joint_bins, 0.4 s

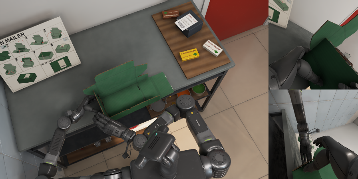R joints 83 -5 -94 119 -17 -75 47, 378 247 940, 82 37 -45, 2 75 66, 90, tips 17 -6 124, 21 99 126, 4 99 125, -13 100 122, -28 100 105. L joints 26 78 -22 109 149 -34 8, 479 245 924, -7 -97 -21, -100 6 4, 96, tips 15 13 123, 21 -105 124, 4 -107 125, -12 -107 122, -28 -103 103. Torso joints 169. Base. Camera -51 112 2191, 41 -3 -91, -17 -98 -4

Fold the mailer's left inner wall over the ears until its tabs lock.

137 113 151 115 185 102 128 202 128 129 129 128 128 128 128 128 128 128 128 128 128 128 128 128 129 128 129 128 128 128 238 128 127 128 128 128 128 128 128 128 128 129 128 128 128 128 128 128 128 128
